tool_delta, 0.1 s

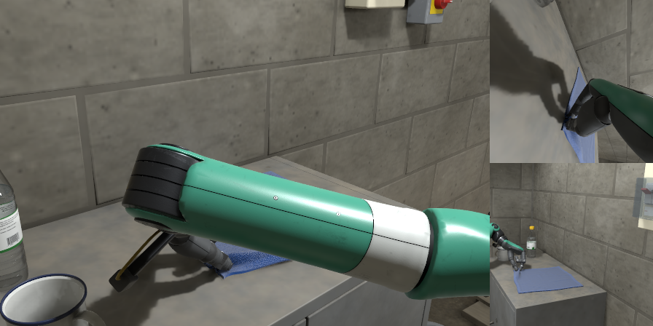R -35 379 600, 51 79 34, -52 -4 85, 0, tips 20 50 154, 24 71 155, 9 54 87. Camera 400, 0 35 94, 100 -1 0

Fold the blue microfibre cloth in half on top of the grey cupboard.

R490500498499507499500t504525490i505474489m500500496
